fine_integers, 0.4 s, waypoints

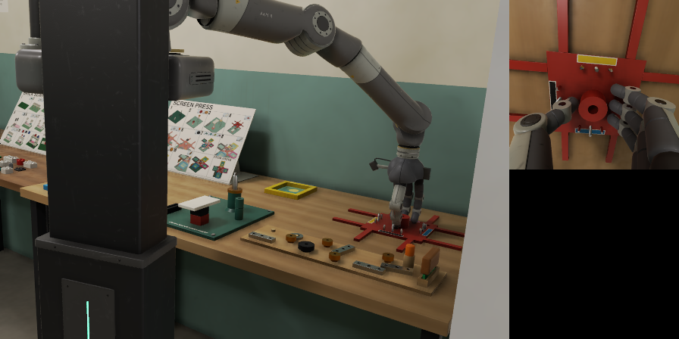R 582 -495 835, 1 0 -100, 98 -21 1, 54, tips 0 -40 176, 30 37 178, 0 37 178, -30 37 178. Base. Camera -848 -532 1267, 92 31 -22, 33 -94 5
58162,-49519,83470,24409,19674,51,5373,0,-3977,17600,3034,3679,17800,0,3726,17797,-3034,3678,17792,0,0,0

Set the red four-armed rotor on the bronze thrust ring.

58170,-49525,83473,24405,19671,52,4183,0,-3648,17605,3034,2906,17797,0,2955,17796,-3034,2938,17790,-1,0,-1
